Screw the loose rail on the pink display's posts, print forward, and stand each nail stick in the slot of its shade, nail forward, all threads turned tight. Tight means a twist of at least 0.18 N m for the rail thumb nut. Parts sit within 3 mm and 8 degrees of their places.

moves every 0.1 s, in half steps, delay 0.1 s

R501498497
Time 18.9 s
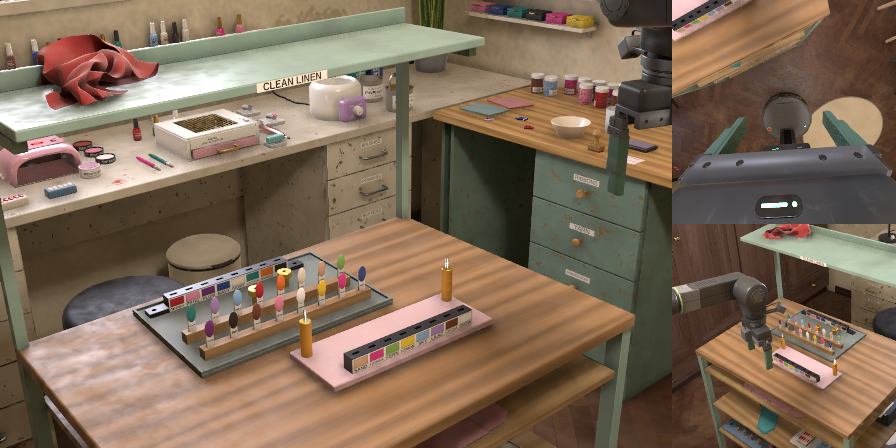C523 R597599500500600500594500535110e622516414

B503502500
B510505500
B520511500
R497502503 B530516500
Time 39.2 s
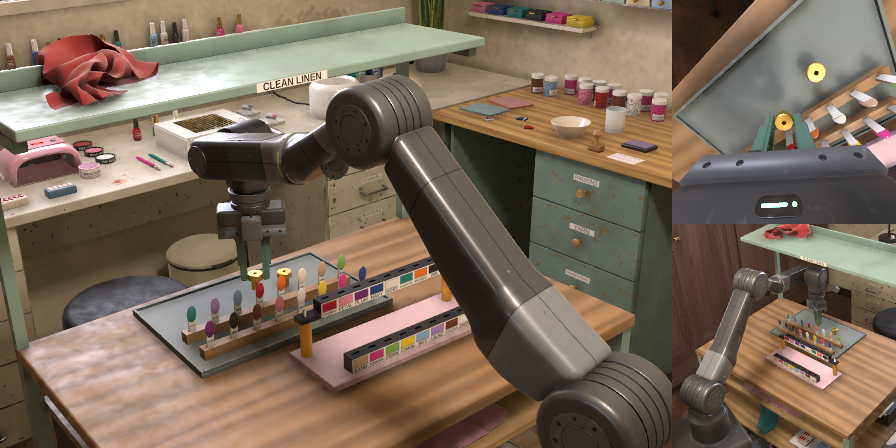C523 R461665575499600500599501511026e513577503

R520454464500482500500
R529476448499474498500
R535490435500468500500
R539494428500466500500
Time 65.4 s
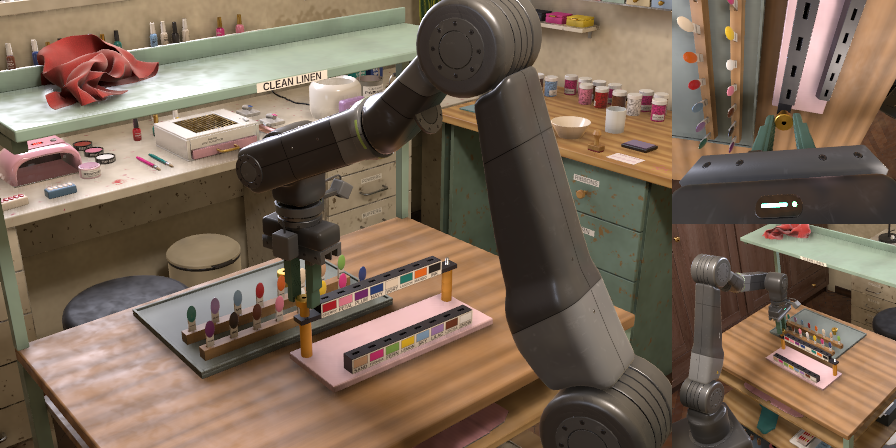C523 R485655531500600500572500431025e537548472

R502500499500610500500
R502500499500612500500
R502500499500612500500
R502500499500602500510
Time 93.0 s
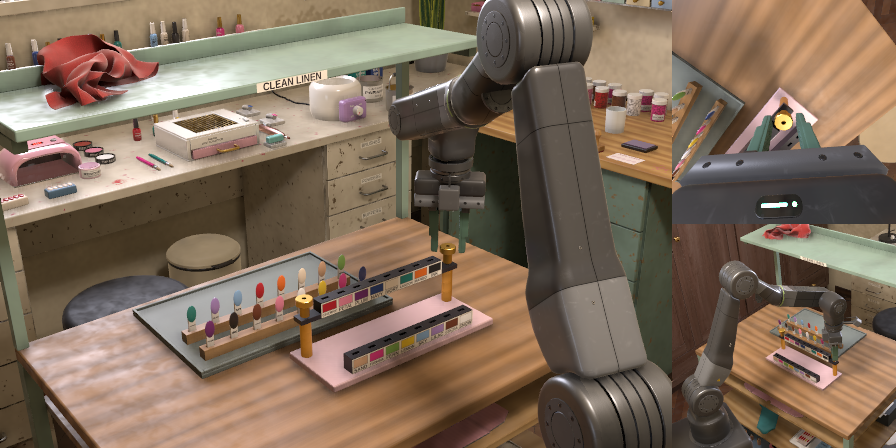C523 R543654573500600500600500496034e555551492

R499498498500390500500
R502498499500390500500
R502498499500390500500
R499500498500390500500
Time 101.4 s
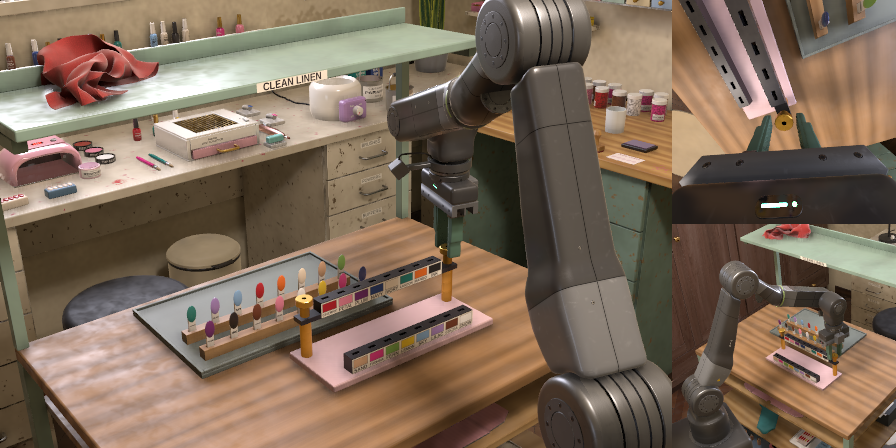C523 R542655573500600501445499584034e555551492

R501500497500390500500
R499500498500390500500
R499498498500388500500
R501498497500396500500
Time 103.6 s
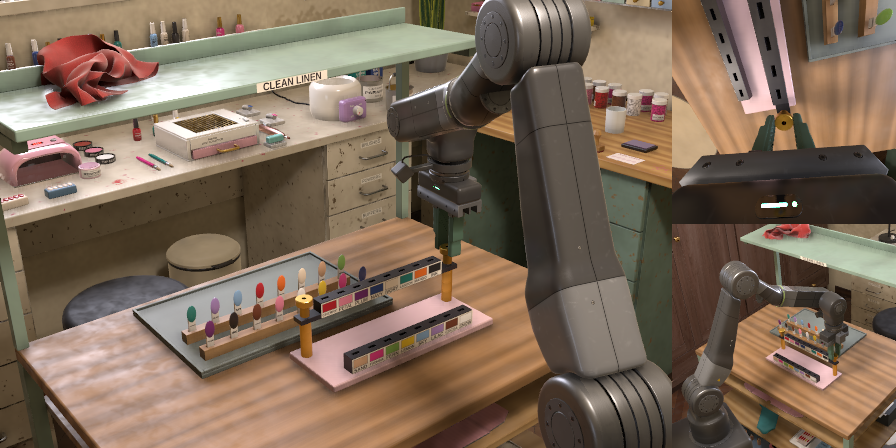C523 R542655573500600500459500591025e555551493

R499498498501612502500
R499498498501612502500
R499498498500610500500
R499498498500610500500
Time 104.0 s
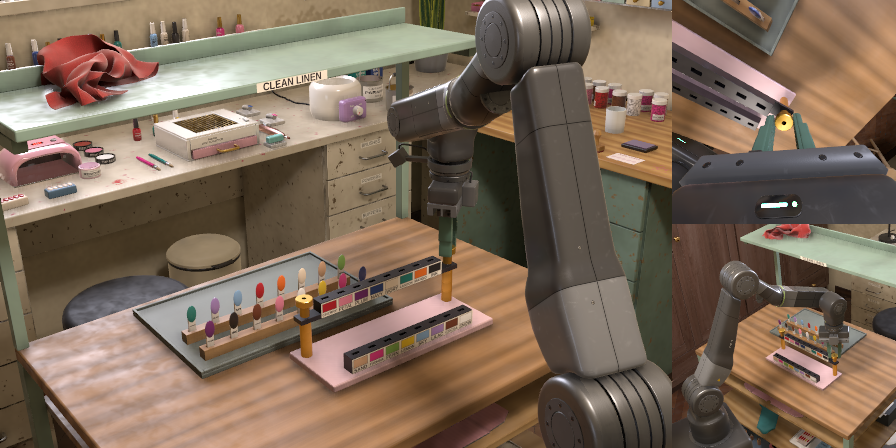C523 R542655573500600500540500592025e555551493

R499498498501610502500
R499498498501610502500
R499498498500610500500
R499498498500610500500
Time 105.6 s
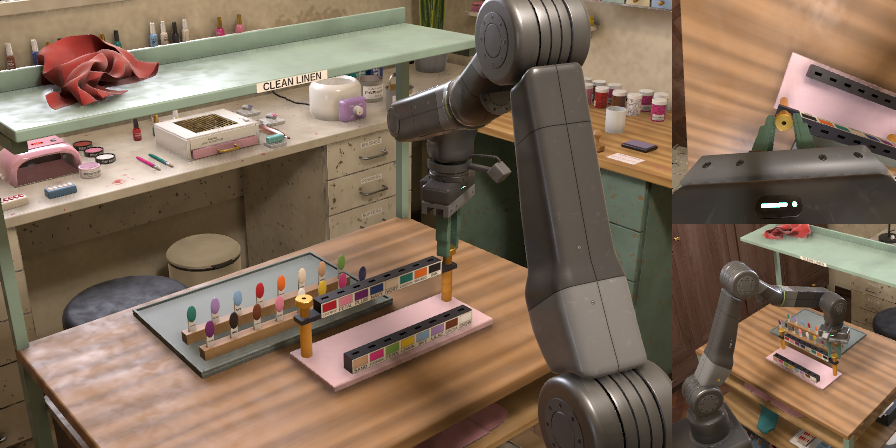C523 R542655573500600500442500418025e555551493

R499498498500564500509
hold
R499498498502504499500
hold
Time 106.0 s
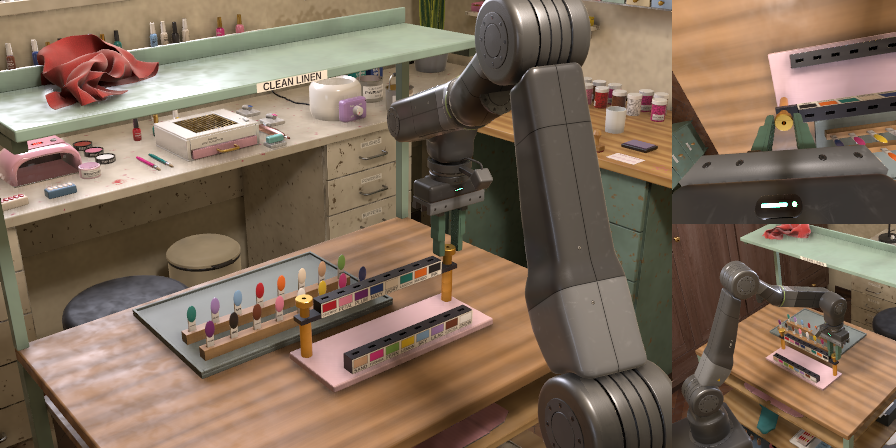C523 R542655573500600500416500446034e555551493

hold
hold
hold
R501498497500454500500
R501498497498408501500
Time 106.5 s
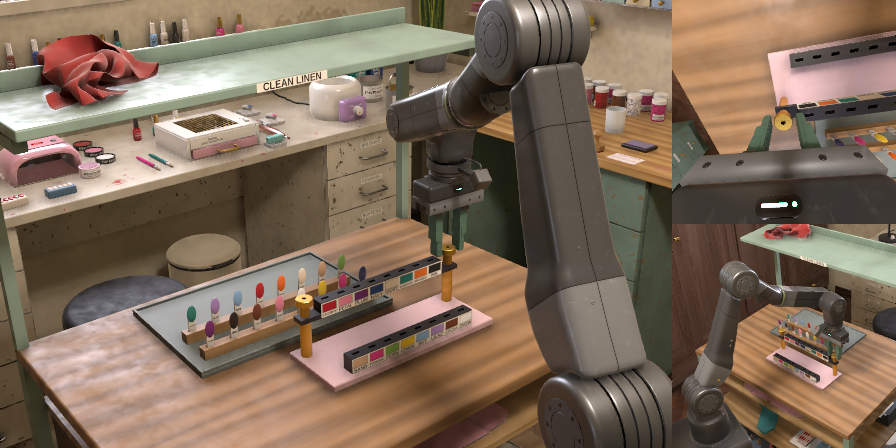C523 R542655573500600500418501443034e555551493

R501498497498392501500
R501500497500392500500
R501500497501392502500
R501498497500392500500
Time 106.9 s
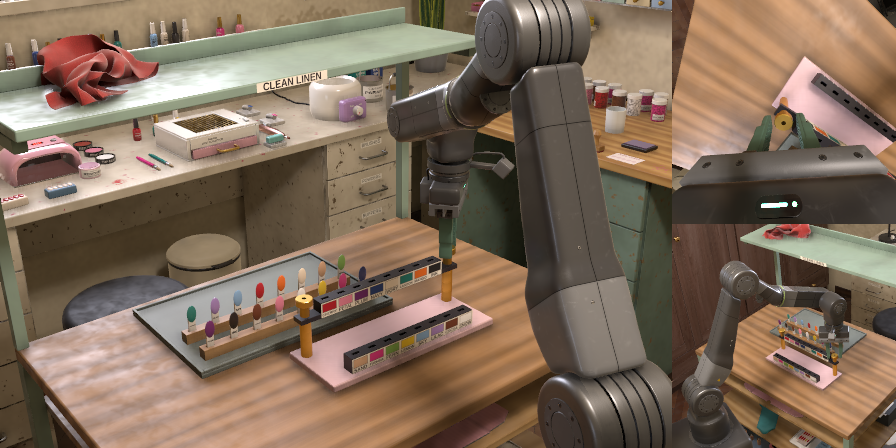C523 R542655573500600500485500401034e555551493

R502498499500392500500
R499498498500390500500
R499498498500390500500
R501498497502392499500
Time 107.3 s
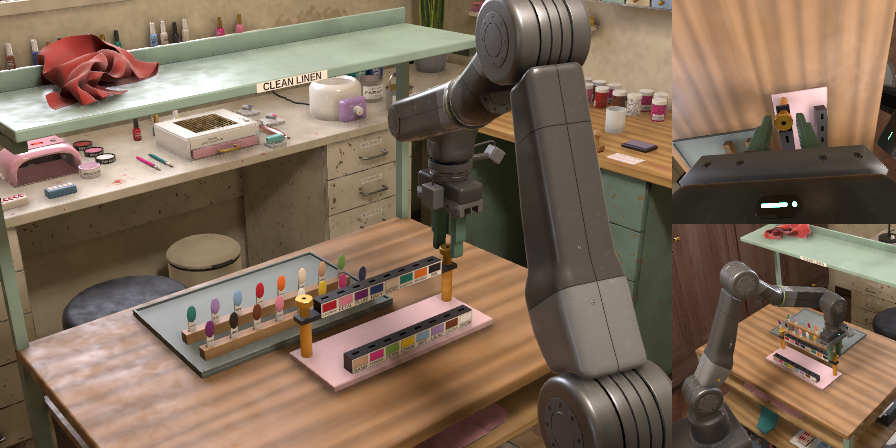C523 R542655573500600500562500422034e555551493

R502498499500392500500
R501498497500392500500
R499500498500392500500
R499498498500390500500
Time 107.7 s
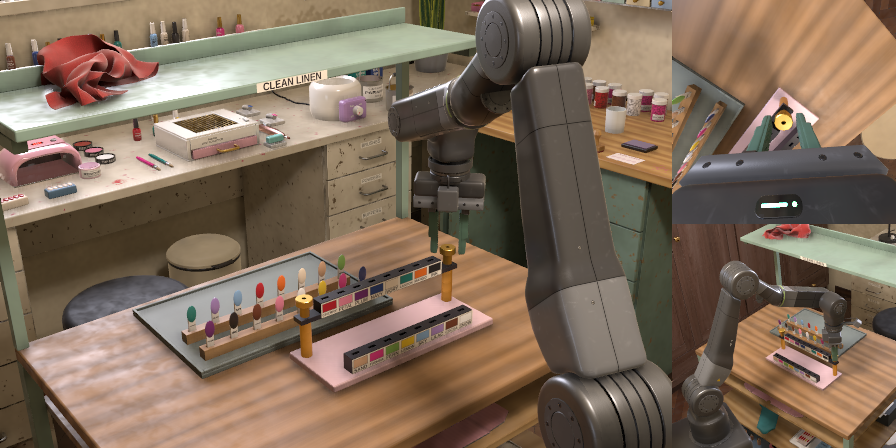C523 R543655573500600500600500492034e555551493

R502498499500390500500
R502500499500392500500
R501500497500392500500
R499498498502392499500
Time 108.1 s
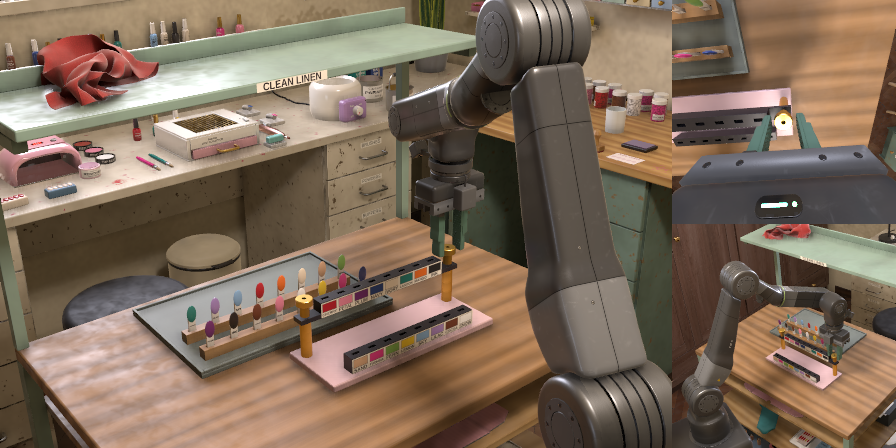C523 R543655573500600500574500568034e555551493

R499498498502392499500
R499498498500390500500
R501500497500390500500
R501498497500392500500
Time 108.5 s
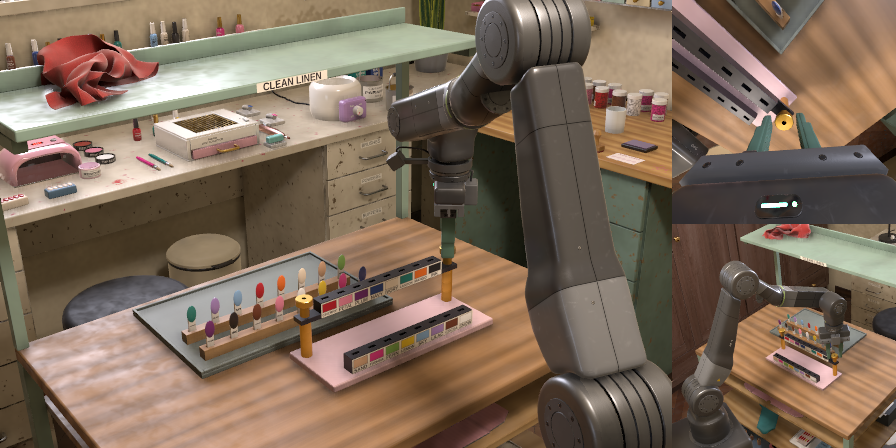C523 R542655573500600500490500599034e555551493

R501498497500392500500
R499498498500392500500
R500500500502392499500
R502498499502390499500
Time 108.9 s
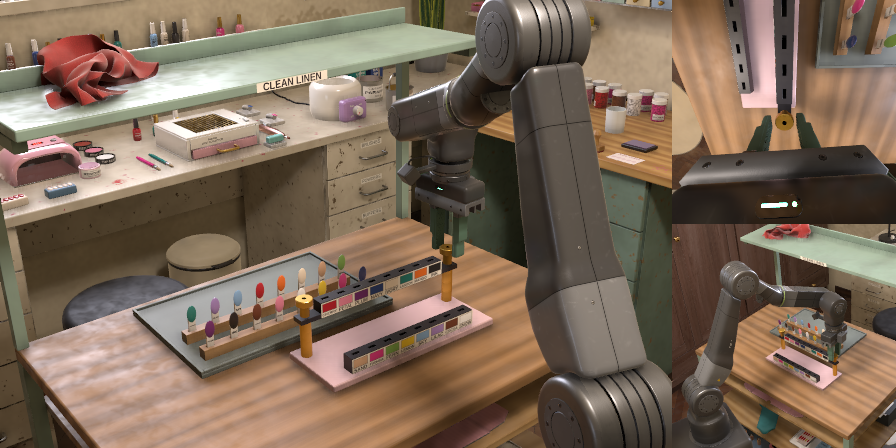C523 R542655573500600500427500568034e555551493

R501498497500390500500
R501498497500400500500
R499500498500438500500
R499498498500478500500
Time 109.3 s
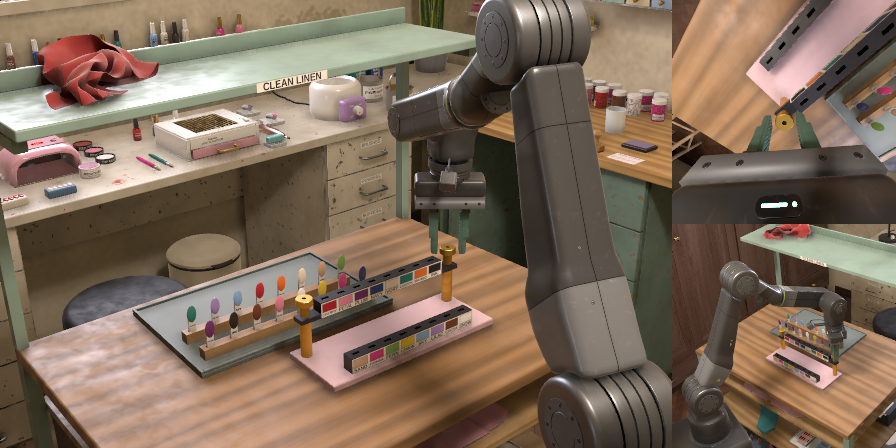C523 R543655573500600500400500500034e555551493

hold
R501498497500500500482
hold
hold
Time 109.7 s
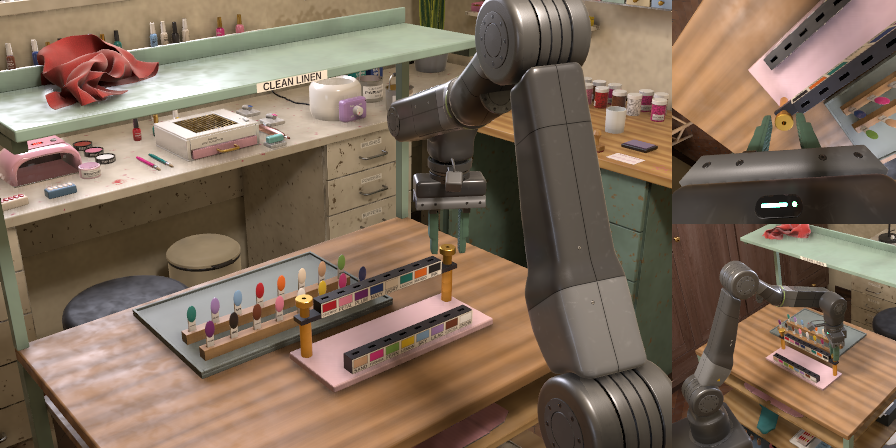C523 R542655573500600500400500495033e555551493

hold
R502500499500508500500
R502500499500546500500
R502500499500586500500
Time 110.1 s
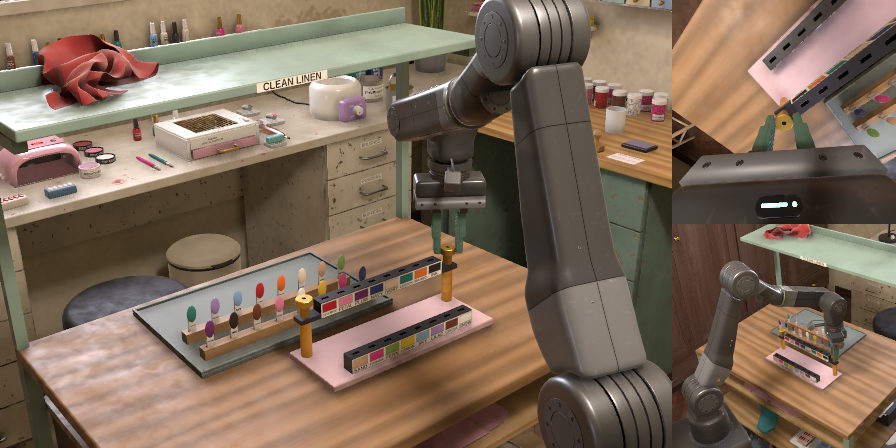C523 R542655573500600500400500502025e555551493

R502500499500604500500
R502500499500608500500
R502500499500610500500
R502500499500610500500
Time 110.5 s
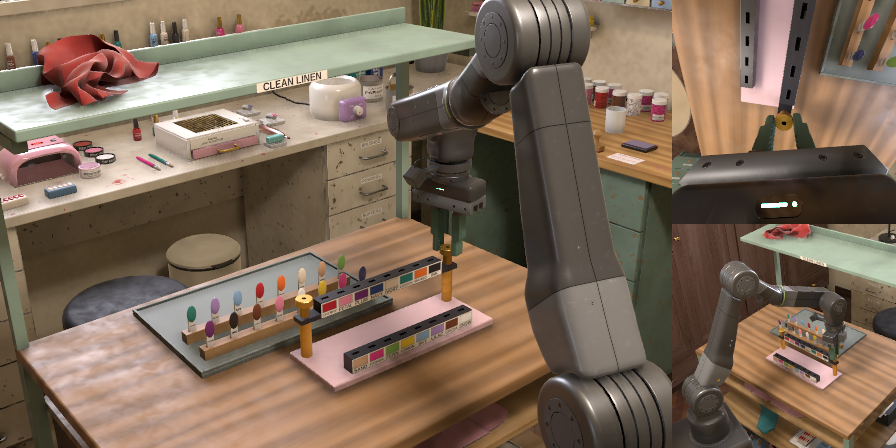C523 R542655573500600500430500571025e555551493

R501500497500608500500
R501500497500608500500
R503500497500608500500
R503500497500608500500
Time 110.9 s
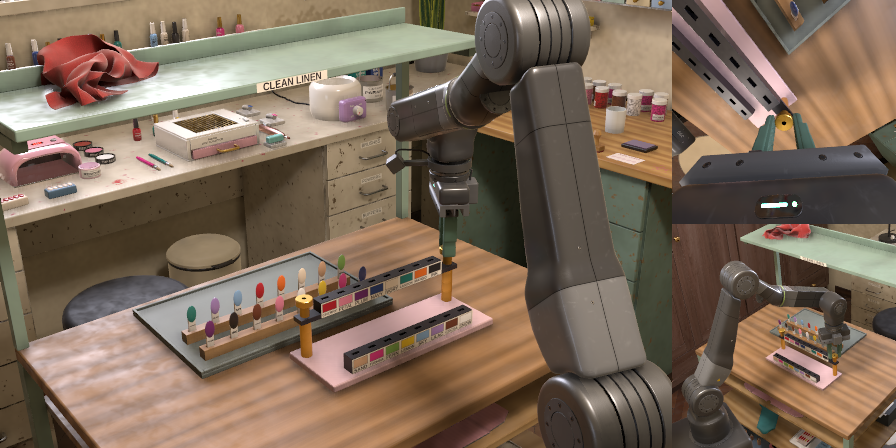C523 R542655573500600500504500600025e555551493

R503500497500608500500
R503500497500608500500
R503500497500608500500
R503500497500608500500
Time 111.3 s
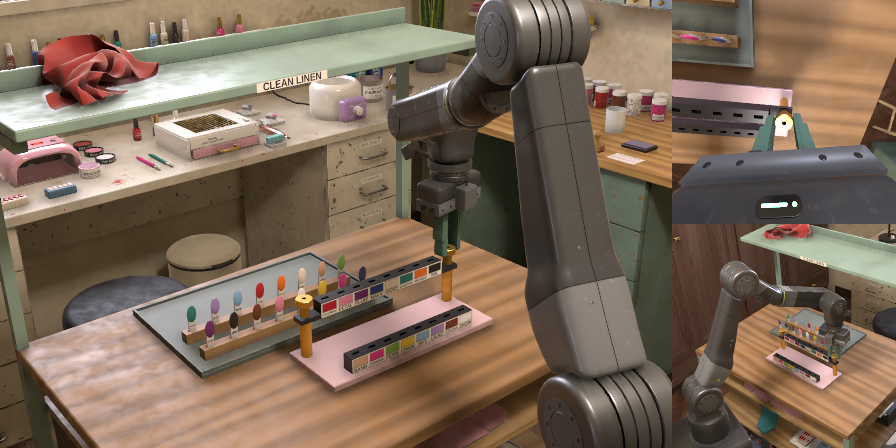C523 R542655573500600500576500565025e555551493

R503500497500608500500
R501500497500608500500
R501500496500608500500
R501500496500608500500
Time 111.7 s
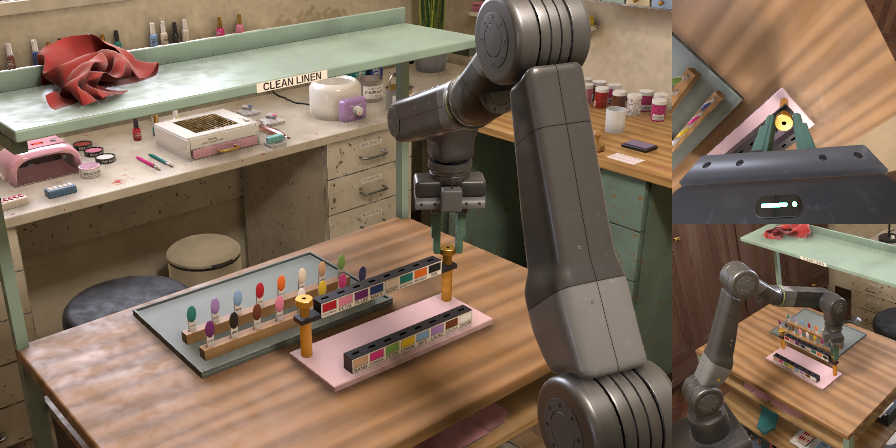C523 R542655573500600500599500489025e555551493

R501500496498608501500
R501500496498608501500
R501500497500608500500
R501500497500608500500
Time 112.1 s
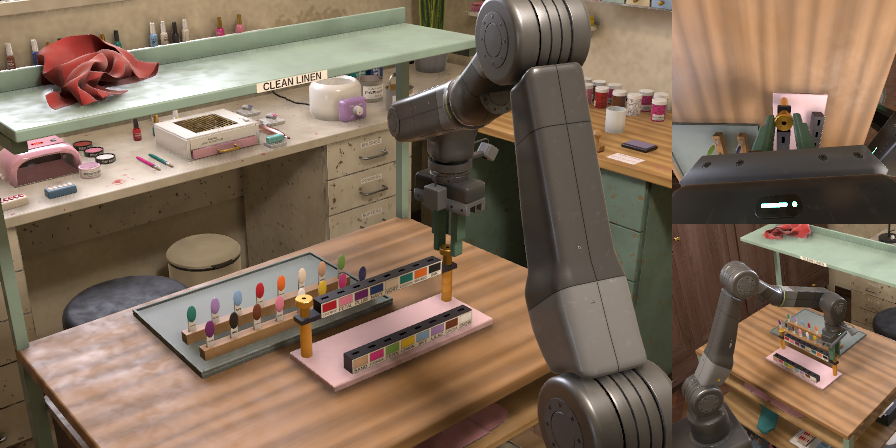C523 R543655573500600500560500420025e555551493

R501500497501610502500
R501500497501608502500
R501500497500608500500
R499500498500602500500
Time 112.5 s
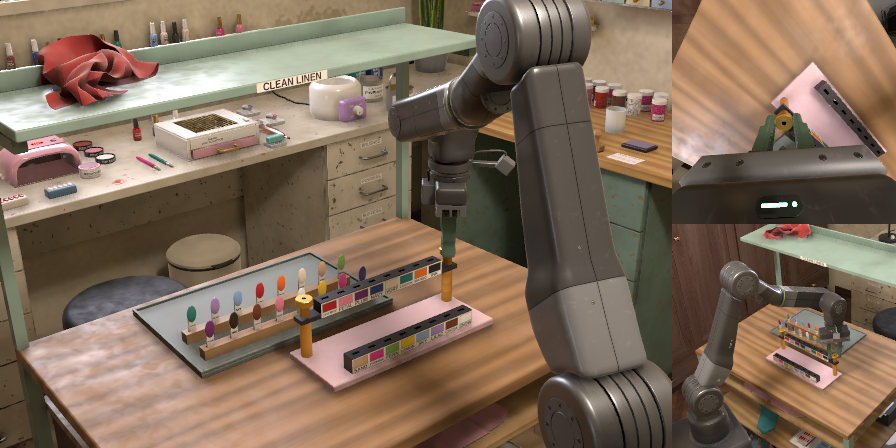C523 R543655573500600500473500404025e555551493

R499500498500572500500
R499500498500538500510
R501500497500518500508
hold
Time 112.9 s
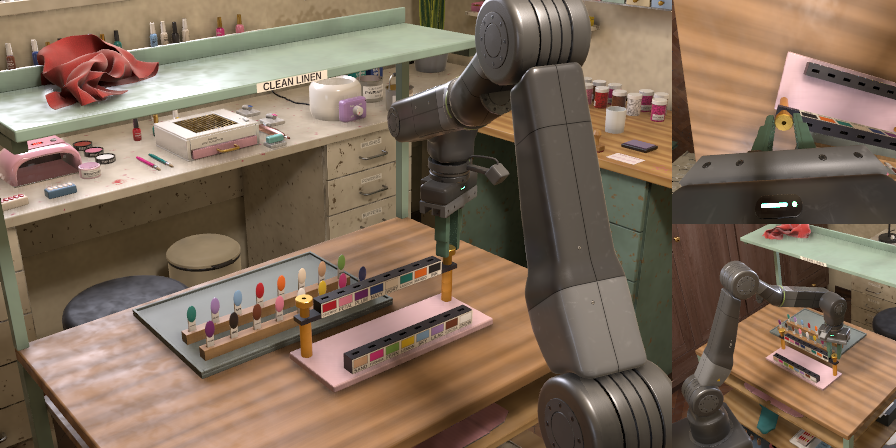C523 R542655573500600500442500418026e555551493

hold
hold
hold
hold
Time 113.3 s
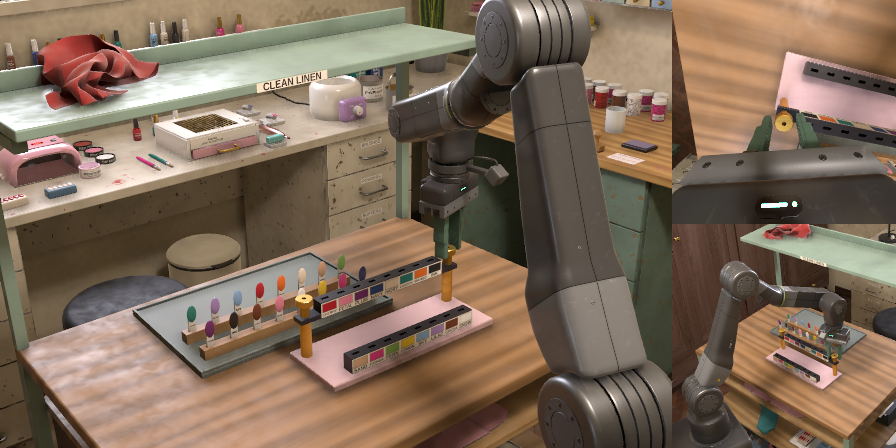C523 R543655573500600500441500419034e555551493

hold
R499486498
R499474498
R495472497500496500500
R485478494500490500485
R470488491500482500500
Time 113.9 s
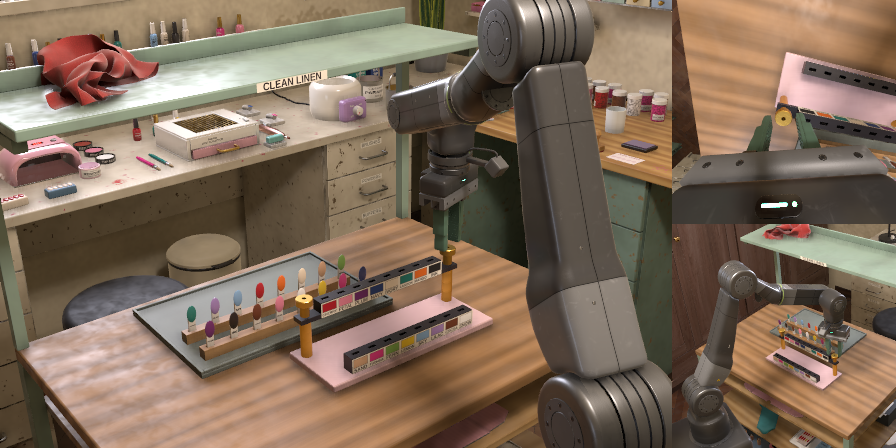C523 R542651573500600500442500419034e555550491

R456496489500474500500
R447502486500468500500
R442506484500464500500
R439510482501464502500
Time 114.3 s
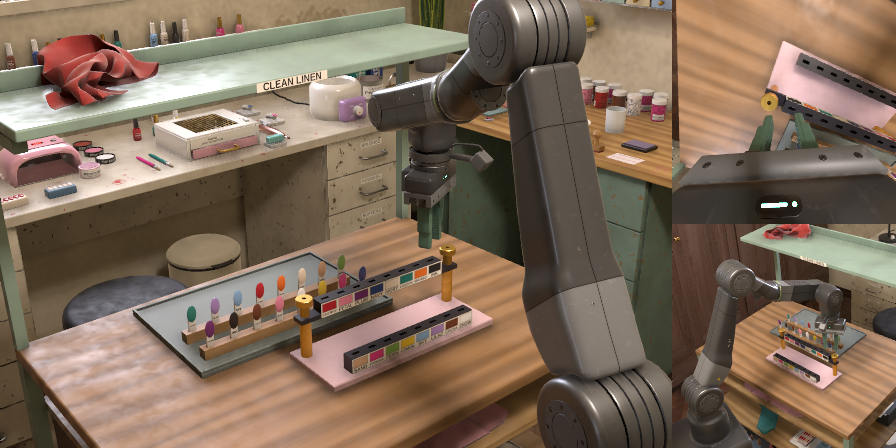C523 R533650571500600500458500409020e552550490

R440510484501464502500
R440510484500464500500
R440510484500464500500
R440508484500464500500
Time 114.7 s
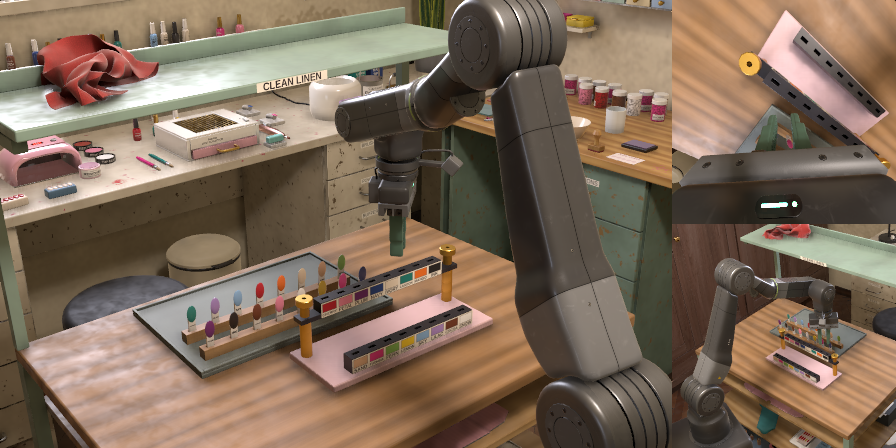C523 R520652568500600500484500401019e547551490

R440504484501464502500
R440504484501462502500
R440506484500462500500
R440508484500464500500
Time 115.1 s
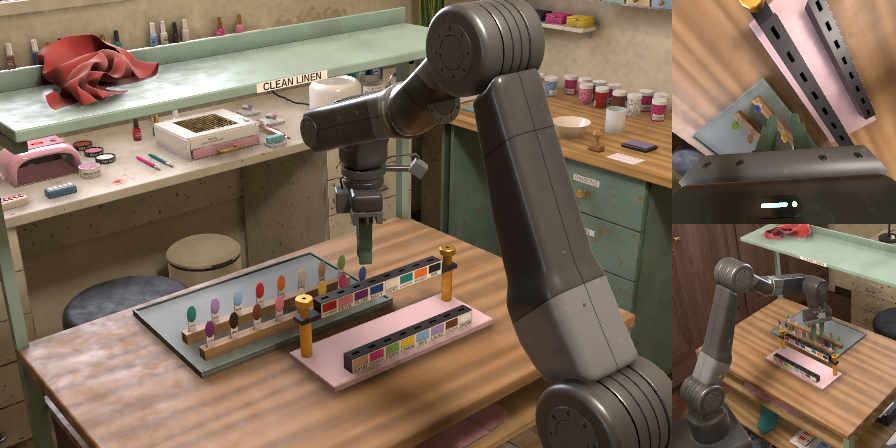C523 R506654565500600500513500401019e541553489

R442510484500464500500
R442508484501464502500
R442510484501464502500
R445510487500468500500
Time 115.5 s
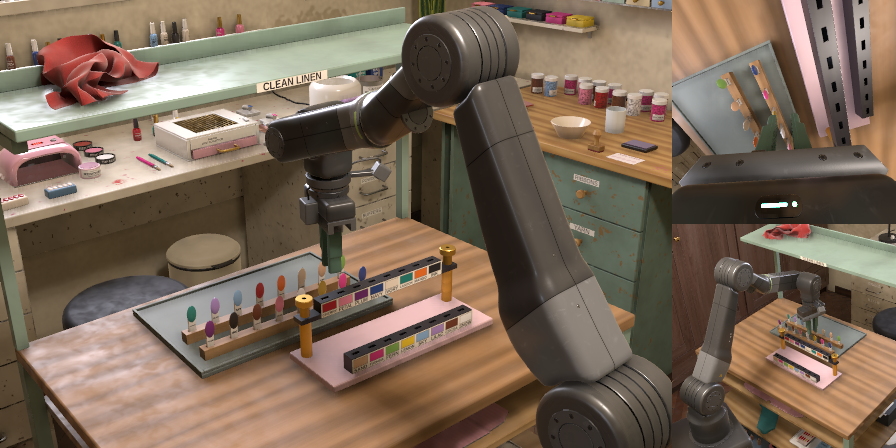C523 R493656561500600500540500408019e534556489

R452510489500472500500
R467512490500480500500
R483510493501488502500
R493512498501494502500
